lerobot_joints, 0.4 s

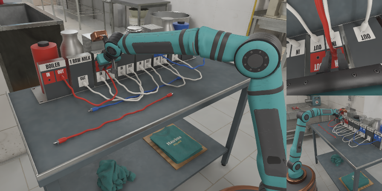R joints -45 17 84 -24 39 35, 745 602 127, 63 27 -72, -39 92 0, 16. Camera -301 641 568, 84 -21 -51, -23 -97 2
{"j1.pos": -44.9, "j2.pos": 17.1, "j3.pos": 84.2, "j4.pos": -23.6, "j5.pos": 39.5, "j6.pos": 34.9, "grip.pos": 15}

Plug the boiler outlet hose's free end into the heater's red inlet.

{"j1.pos": -44.5, "j2.pos": 18.5, "j3.pos": 83.1, "j4.pos": -25.0, "j5.pos": 37.4, "j6.pos": 36.0, "grip.pos": 0}
